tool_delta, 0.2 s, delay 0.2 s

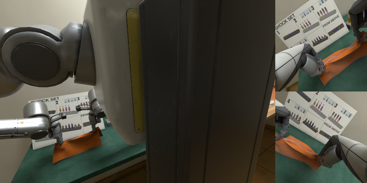R -271 377 631, -4 99 -12, -43 9 90, 0, tips 18 45 132, 18 60 134, 7 49 68, -11 47 60. L -423 393 555, 10 99 -1, 43 -5 -90, 0, tips 17 -42 133, 18 -59 134, 7 -49 67, -11 -47 60. Base. Camera 482, -1 25 97, 100 6 0

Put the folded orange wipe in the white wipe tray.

R497512472505501500500t502521491i504480490m500499501r500500500 L506490463492500499500t502477490i505523489m500501501r500500500 B500500500
